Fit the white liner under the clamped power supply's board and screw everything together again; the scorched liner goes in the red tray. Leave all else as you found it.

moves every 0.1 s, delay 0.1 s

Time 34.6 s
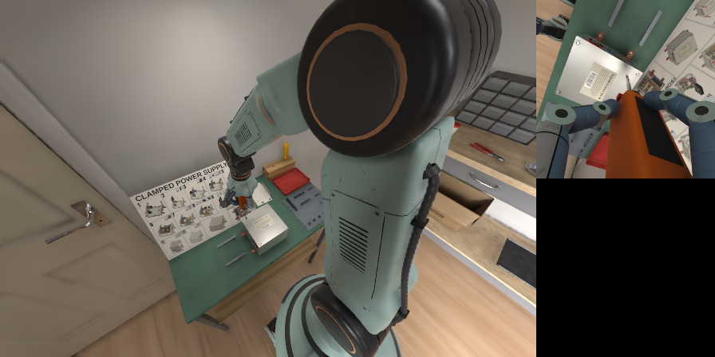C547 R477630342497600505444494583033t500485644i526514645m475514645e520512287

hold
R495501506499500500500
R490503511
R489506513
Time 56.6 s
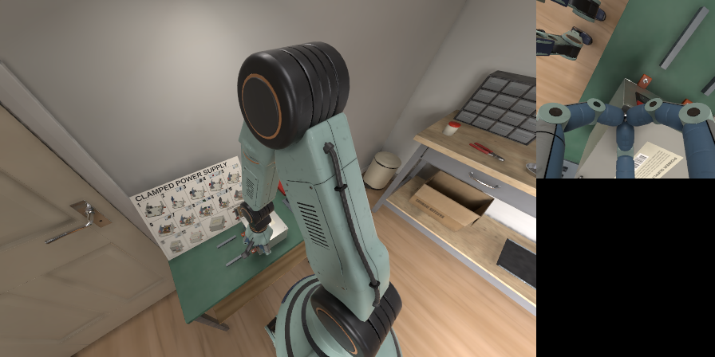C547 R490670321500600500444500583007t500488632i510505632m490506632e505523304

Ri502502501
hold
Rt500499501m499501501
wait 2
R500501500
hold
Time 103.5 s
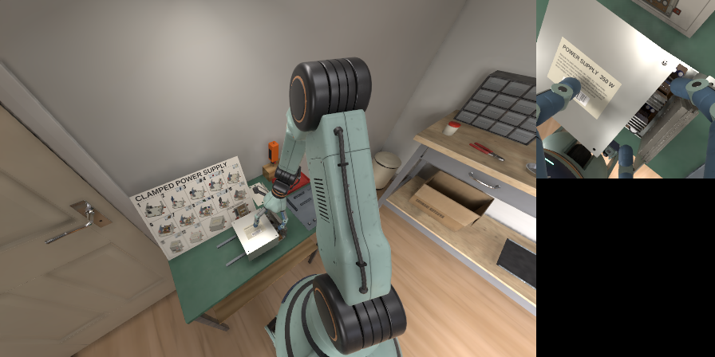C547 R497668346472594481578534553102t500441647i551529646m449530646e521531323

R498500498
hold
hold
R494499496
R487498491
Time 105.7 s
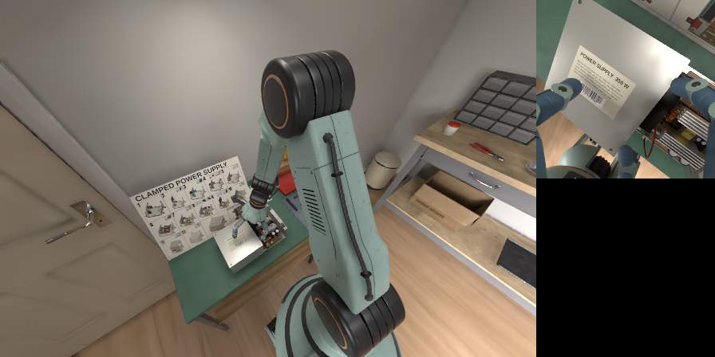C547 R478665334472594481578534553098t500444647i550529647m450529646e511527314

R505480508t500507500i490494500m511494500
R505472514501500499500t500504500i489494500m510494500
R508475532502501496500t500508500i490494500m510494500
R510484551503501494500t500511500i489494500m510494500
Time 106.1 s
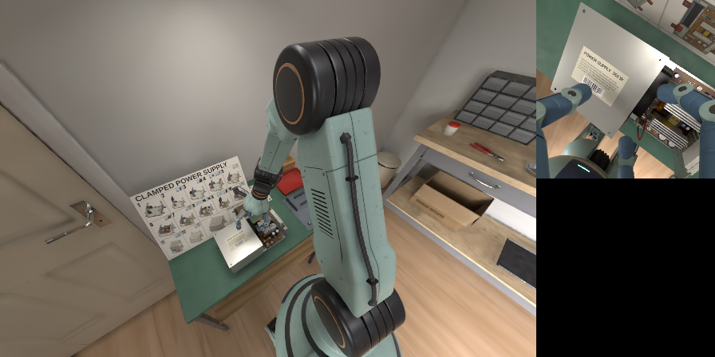C547 R480656339473595482578533553072t500453646i537521647m464521647e515523310

R512492561504501493500t500511500i489494500m510494500
R513496563504501493500t500511500i489494500m511494500
R513499564504502493500t500512500i489494500m511494500
R513504563505502493500t500511500i489494500m510494500
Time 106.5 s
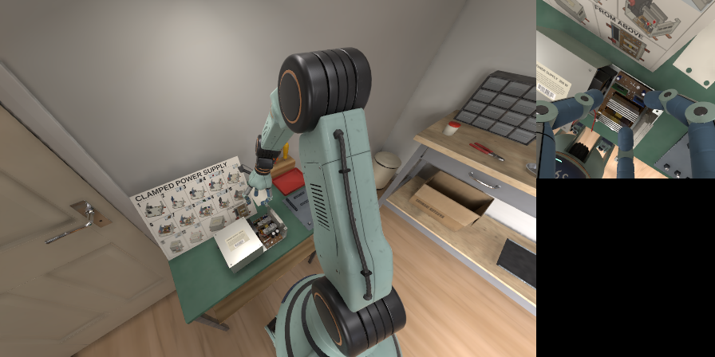C547 R486652365482598487582522553044t500467646i525514647m476514647e516527316

R512512562505501493500t500512500i495497500m505497500
R512522560505501493500t500505500i496497500m504497500
R510533554506502493500t500505500
R508539545506502493500t500501500i496498499m503498499
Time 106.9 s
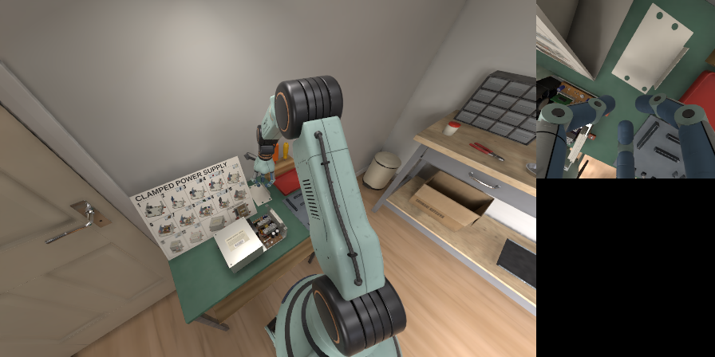C547 R493659392492599493585510551024t500479646i517510647m483510647e515539330

R507537535505501494500t500505498i492496496m508496496
R505531525504500496500t500502500i497498499m503499499
R502519514503500498500i502501501m498501501
R500507504
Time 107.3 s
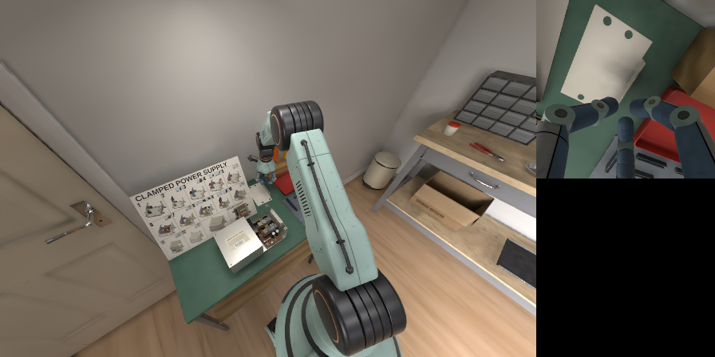C547 R496673406500600499586501550014t500483646i512507645m488507645e513555341

hold
hold
hold
hold
R500513500
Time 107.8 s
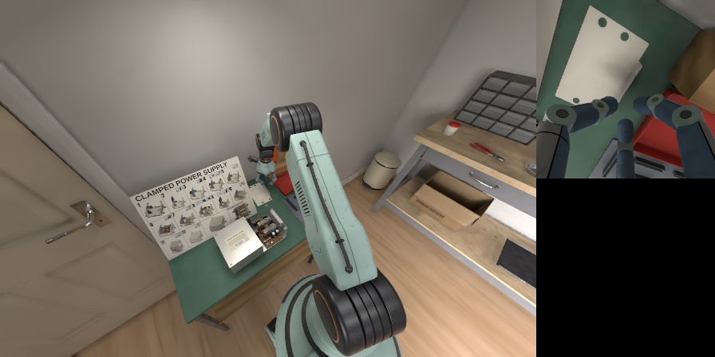C547 R496674407500600500586500550020t500482646i515509647m484509647e513556342

R500525500
R500527500
R500523500
R501514500
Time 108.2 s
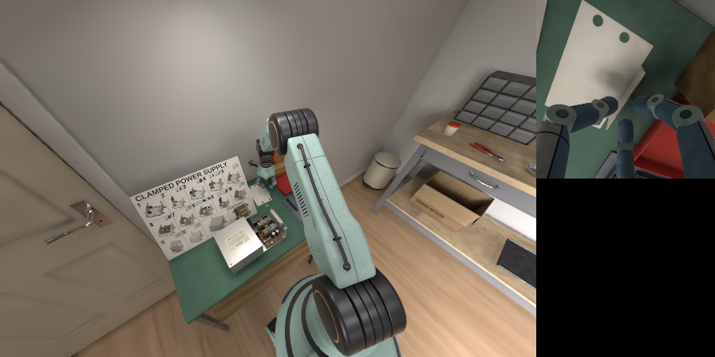C547 R496682407500600500586500550020t500482646i516509647m484509647e512562344

hold
R500500500
hold
Rt500505500i495497500m505498500
hold
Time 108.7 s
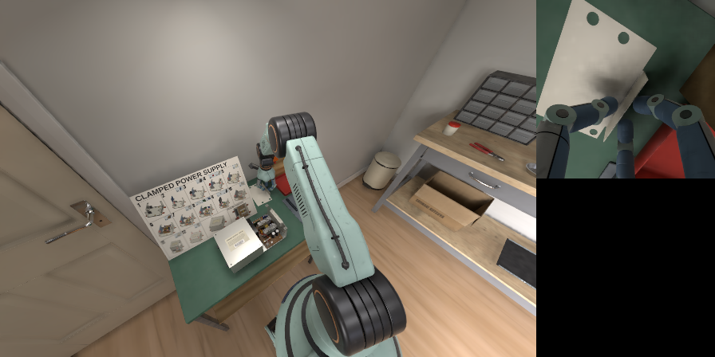C547 R496685407500600500586500550020t500482646i516509647m484509647e512564346

Rt500505500i495497500m505497500
Rt500505500i495497500m505497500
Rt500505500i495497500m505497500
Rt500505500i495497500m505497500
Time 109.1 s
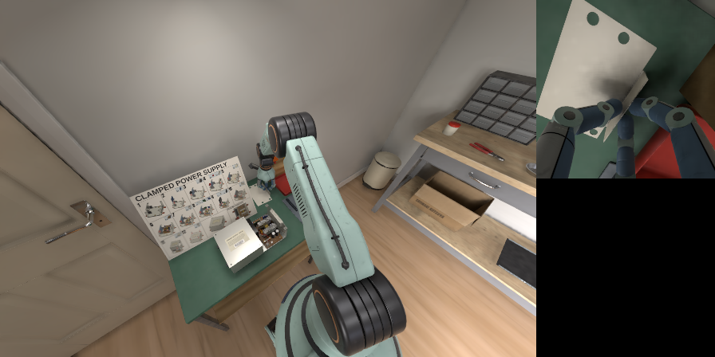C547 R496685407500600500586500550008t500488647i510506647m490506647e512564346

Rt500500499i494497500m505497500
Rt500504497i494496496m505497496
Rt500510494i488492491m512492491
Rt500516491i481489485m519489485
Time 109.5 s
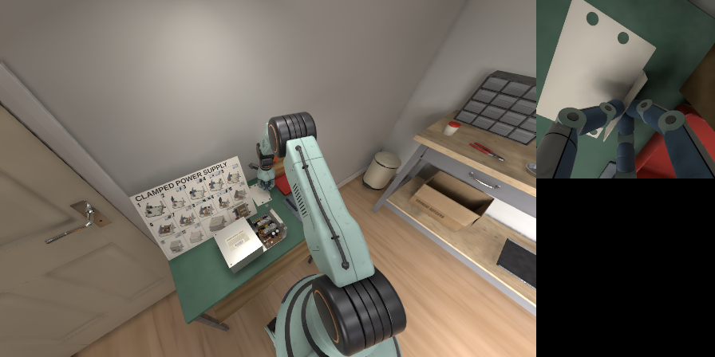C547 R496685407500600500586500550002t500489647i506504648m493504648e512564345

Rt500516491i481489485m519489486
hold
hold
R500492500
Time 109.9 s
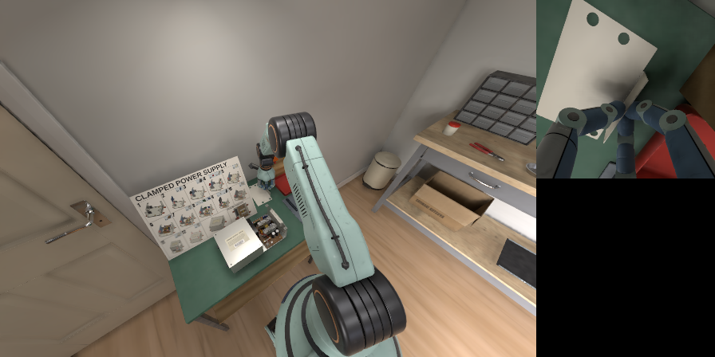C547 R496685407500600500586500550000t500492646i505503646m494503646e512564346

R500484500
R500480500
R500481500
R500488500
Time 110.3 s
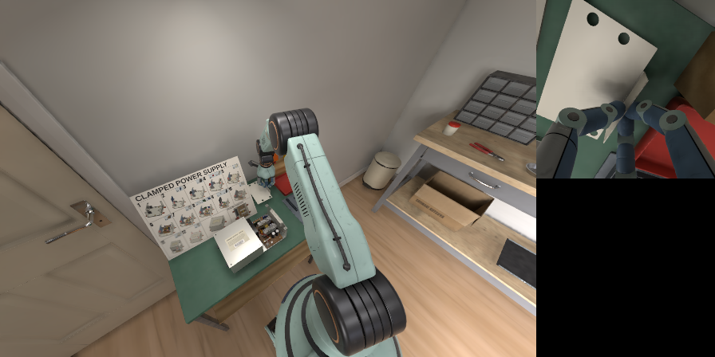C547 R496680407500600500586500551000t500492646i505503646m494503646e513560344

hold
hold
R513497495
R528494488500499499500
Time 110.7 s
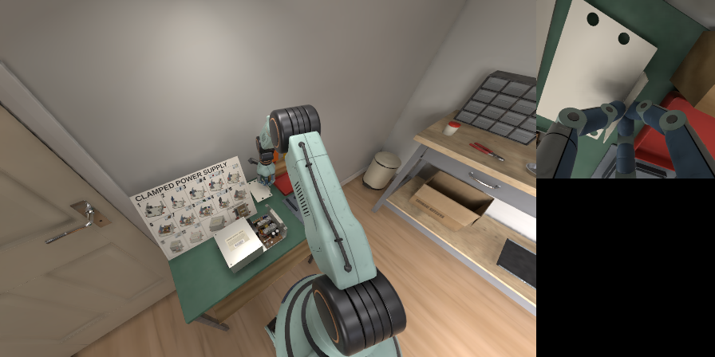C547 R496677407500600500586500550000t500492646i505503646m494503646e513558343

R540491483
R548490479500499499500
R552490475500499499500
R551492471500499499500
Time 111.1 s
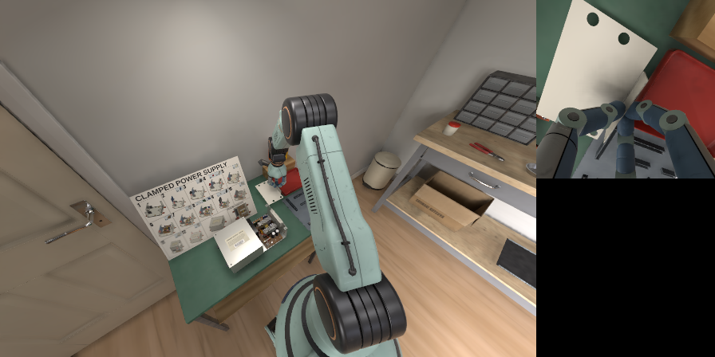C547 R512673400501600500586499552000t500492646i505503646m494503646e521549339

R545496464500499499500
R539501456500498498500
R529506450
R522510446500499499500
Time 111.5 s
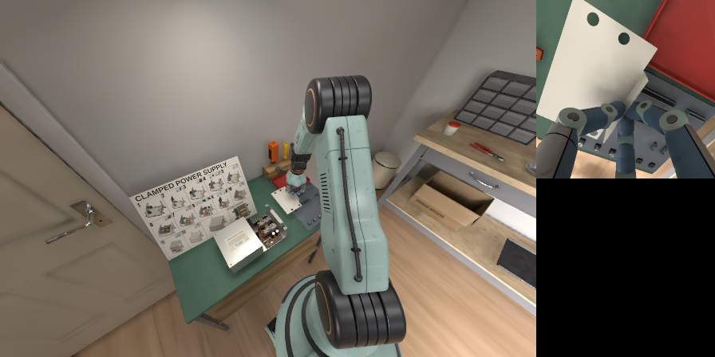C547 R532672384502600501585497553000t500492646i505503646m494503646e531539333

R517513445500499499500
R514514447499498498500
R510515459
R507516473
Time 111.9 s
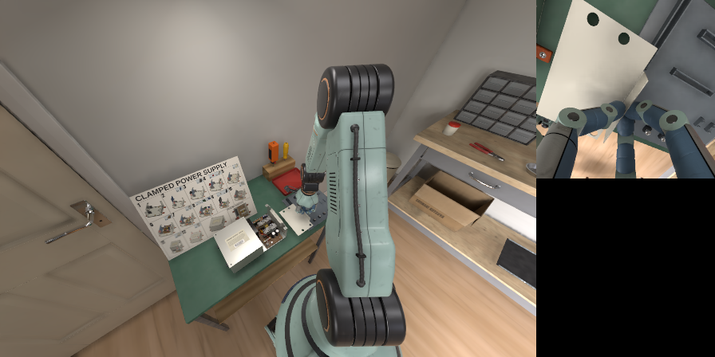C547 R540677360504600502583496555000t500492646i505503646m494503646e534534328

R504516486
R501513496
R500507499
hold
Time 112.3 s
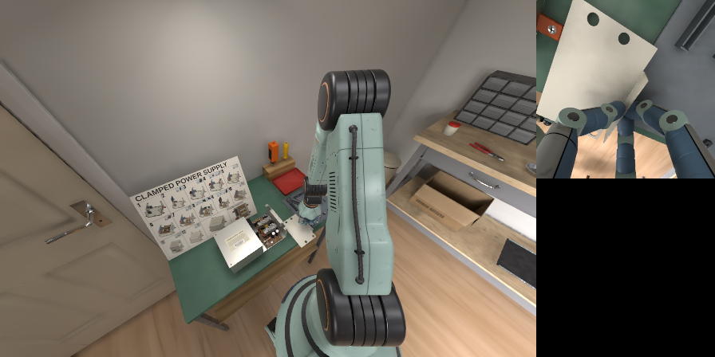C547 R542684353504600501583496556000t500492646i505503646m494503646e535537331

R500500500
hold
Rt500511494i486492490m514492490
Rt500504498i495497497m505497497
Rt500499500i501500500m499500500
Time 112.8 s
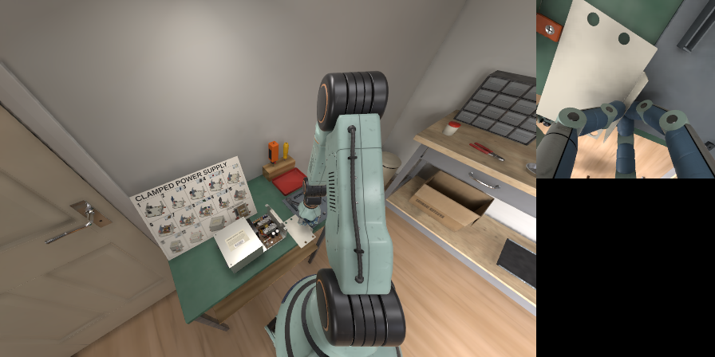C547 R542684353505600501583496555000t500491646i505504646m494504646e535538332

Rt500497500i503501500m497501500
Rt500496500i503502500m496502500
hold
Ri502501500m498501500
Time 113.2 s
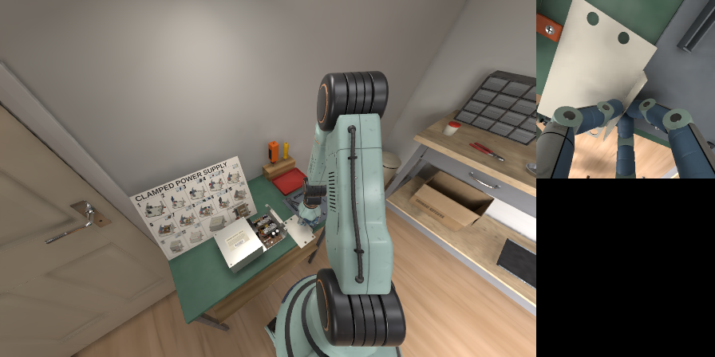C547 R542684353505600501583496556006t500487646i508505646m491505646e535538332

Ri503501500m498501500
Ri503501500m498501500
hold
hold
Rt500499500
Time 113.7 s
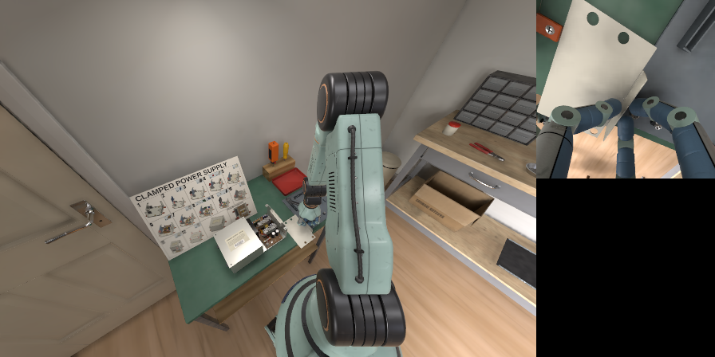C547 R542684353505600501583496556011t500486646i512507646m488507646e535538332

Ri501500500
R500498500t500493500i506503500m494503500
R499484502501499500500t500482500i516509500m484509500
R497468508500497500500t500474501i523514501m476514501
R490462524499488500500i519511500
R482463541499479500500
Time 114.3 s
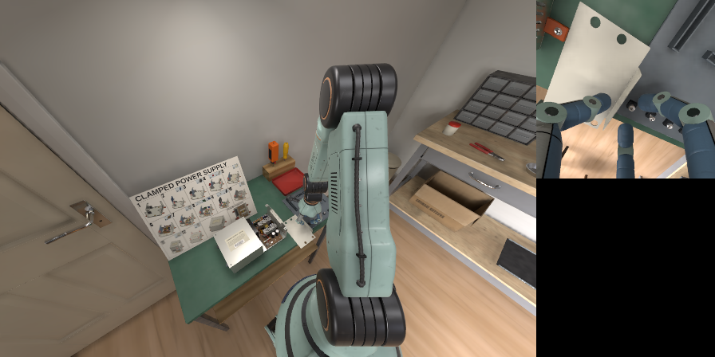C547 R542677354504600502582495557042t500469647i525514647m475514647e535532327

R478465550499474501500
R478465552498473501500i502501500
R478465552498474501500
R478465552499474501500
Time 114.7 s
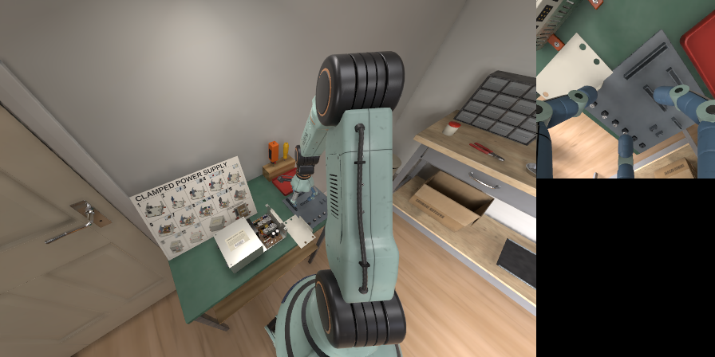C547 R533661375504600501556497583067t500458647i536521646m464521647e531529322

R478465552500473501500
R478465552500474501500
R477465553499474501500
R477464553499473501500
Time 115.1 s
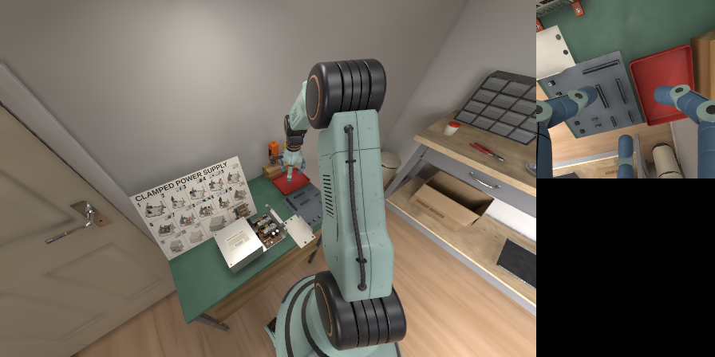C547 R523645397502600501519499598068t500458647i536521647m464521647e528533326

R477464553500473501500
R478466552500474501500
R482474544500477501500
R485480538501480501500
